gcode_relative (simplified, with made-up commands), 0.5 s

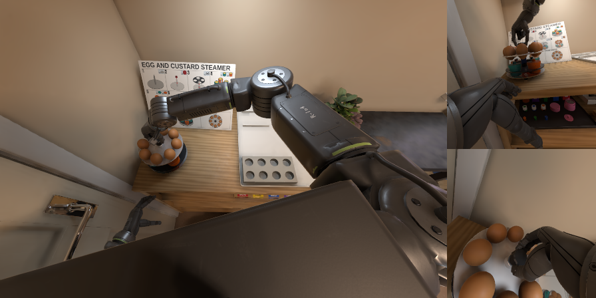R 496 153 136, -2 -2 -100, 58 81 -3, 25, tips 11 21 104, 21 58 106, 6 59 106, -8 34 52, -17 33 47. L 266 218 8, 27 -57 -78, -96 -9 -27, 81, tips 13 10 103, 18 -89 104, 3 -90 105, -11 -90 102, -24 -88 86. Base. Head -15 60. Camera 118 -14 631, 48 -13 -87, -26 -97 0

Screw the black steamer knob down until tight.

T1 G91 G1 X0.3 Y0.4 Z0.9 A0.5 B-0.6 C-35.1 S10.3
T1 M100 (ring) 0.6 -0.1 -1.4
T1 M100 (little) -0.4 0.1 -1.5
